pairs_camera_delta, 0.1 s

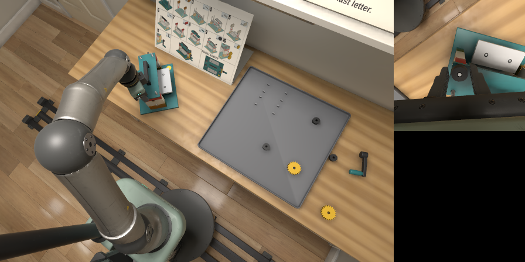R -207 -140 939, 14 29 95, -47 -82 32, 36. Base. Camera 958, -14 -29 -95

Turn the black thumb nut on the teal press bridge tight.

rotation rx=-2.2 ry=-4.6 rz=-15.2 | base forward=+0 left=+0 turn_left=+0.0
